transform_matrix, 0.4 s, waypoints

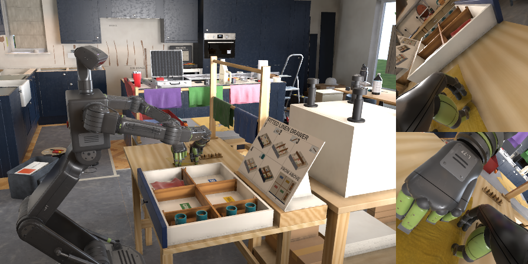R 569 11 16, 0 1 -100, 8 100 1, 35, tips 15 20 125, 23 71 126, 6 70 126, -10 40 66, -22 39 59. L 465 21 14, 0 -2 -100, 6 100 -2, 21, tips 15 -31 122, 23 -68 124, 6 -67 123, -10 -40 63, -21 -39 57. Base. Camera -101 -1676 717, 36 89 -28, 93 -38 0
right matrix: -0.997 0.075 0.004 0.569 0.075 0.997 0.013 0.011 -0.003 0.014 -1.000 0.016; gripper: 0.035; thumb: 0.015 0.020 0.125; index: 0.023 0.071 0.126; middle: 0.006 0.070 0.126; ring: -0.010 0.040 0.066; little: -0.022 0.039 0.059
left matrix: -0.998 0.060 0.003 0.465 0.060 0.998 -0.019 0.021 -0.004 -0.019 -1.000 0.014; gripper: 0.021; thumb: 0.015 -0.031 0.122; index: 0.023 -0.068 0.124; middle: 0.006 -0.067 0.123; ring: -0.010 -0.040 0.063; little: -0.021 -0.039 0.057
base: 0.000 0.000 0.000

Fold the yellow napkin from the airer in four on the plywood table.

right matrix: -0.997 0.073 0.001 0.568 0.073 0.997 0.019 0.011 0.000 0.019 -1.000 0.008; gripper: 0.021; thumb: 0.015 0.024 0.125; index: 0.023 0.061 0.126; middle: 0.006 0.060 0.126; little: -0.021 0.039 0.059
left matrix: -0.998 0.061 -0.001 0.465 0.061 0.998 -0.019 0.021 0.000 -0.019 -1.000 0.007; gripper: 0.000; thumb: 0.018 -0.058 0.113; index: 0.022 -0.050 0.120; middle: 0.005 -0.050 0.119; ring: -0.010 -0.040 0.059; little: -0.021 -0.039 0.054
